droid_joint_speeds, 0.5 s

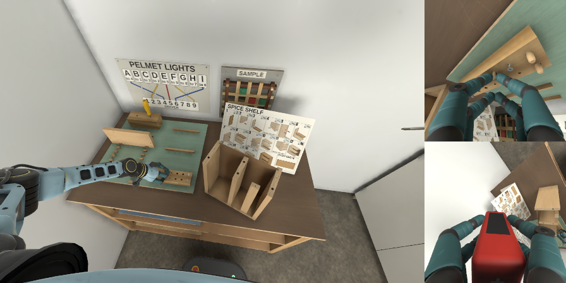R joints 142 105 -91 131 -85 101 67, 366 -400 628, 63 1 -78, -60 65 -48, 33, tips 19 -23 130, 19 26 130, -19 24 130, -19 -25 131. L joints 44 54 -92 72 113 -16 -146, 479 291 68, 38 -39 -84, 71 71 0, 4, tips 18 9 131, 19 -11 131, -19 -7 130, -19 6 130. Torso joints 923. Base. Head 8 52. Camera 127 9 816, 61 9 -79, 14 -99 0

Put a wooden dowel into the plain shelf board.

[0.00, 0.00, 0.00, 0.00, 0.00, 0.00, 0.00, 0.83, 0.000, 0.000, 0.000, 0.000, 0.000, 0.000, 0.000, 0.000, 0.000, 0.000, 0.000, 0.000, 0.05, 0.05, -0.04, 0.07, -0.05, 0.01, 0.08, 1.00, 0.000, 0.000, 0.000, 0.000, 0.000, 0.000, 0.000, 0.000, 0.000, 0.000, 0.000, 0.000, 0.000, 0.000, 0.000, 0.000, 0.00, 0.00]
